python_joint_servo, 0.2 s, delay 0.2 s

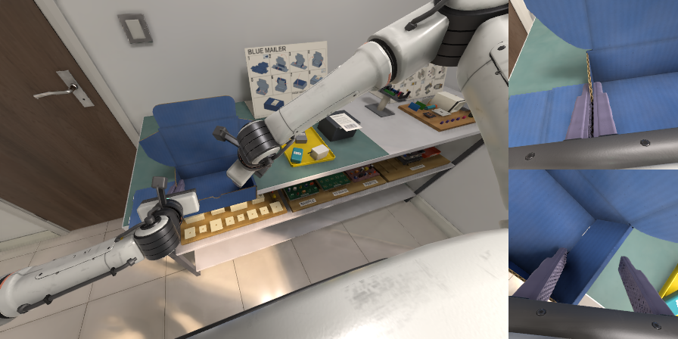R joints 116 23 -128 118 -114 59 68, 491 -105 906, 49 -2 -87, 49 -82 30, 79. L joints 50 36 -84 121 -7 -83 -94, 530 112 877, 87 0 -50, -1 -100 0, 3. Torso joints 358. Base. Head -17 49. Camera 145 -23 1325, 63 -20 -75, -30 -95 0
right.servo_j([2.019, 0.394, -2.236, 2.059, -1.991, 1.028, 1.194])
right.gripper.move(0.079)
left.servo_j([0.876, 0.633, -1.471, 2.105, -0.114, -1.457, -1.644])
left.gripper.move(0.003)
torso.move(0.358)
base.move(0.000, 0.000, 0.000)
head.move(-0.302, 0.849)

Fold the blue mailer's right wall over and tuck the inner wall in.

right.servo_j([2.003, 0.312, -2.254, 2.076, -2.141, 1.147, 1.089])
left.servo_j([0.877, 0.644, -1.470, 2.113, -0.109, -1.442, -1.646])
left.gripper.move(0.000)
head.move(-0.300, 0.849)
